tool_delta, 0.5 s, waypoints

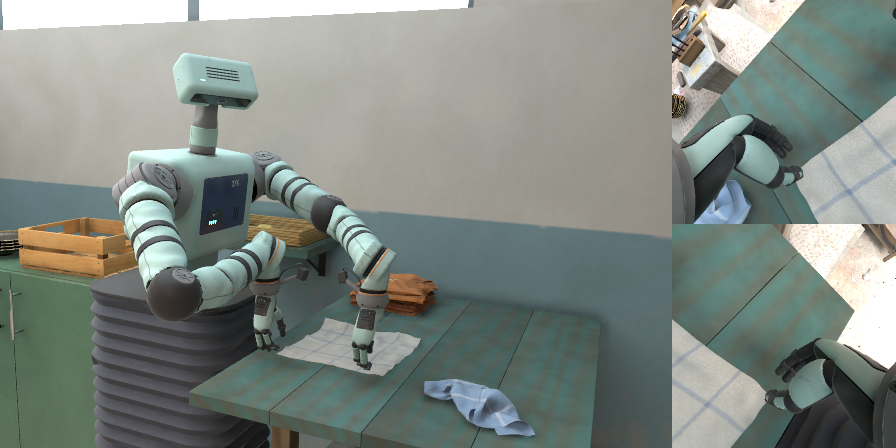R -114 476 1313, 32 79 52, -41 61 -68, 22, tips 13 22 104, 17 57 106, 3 57 105. L 76 476 1227, 18 85 50, 29 -53 80, 23, tips 13 -22 105, 18 -57 106, 4 -57 105. Base. Camera 1324, 0 16 99, 100 -3 0

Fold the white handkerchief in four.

R513481424479533554501t500500500i500500500m500500500 L504562452519511477499t500500500i500500500m500500500 B500500500
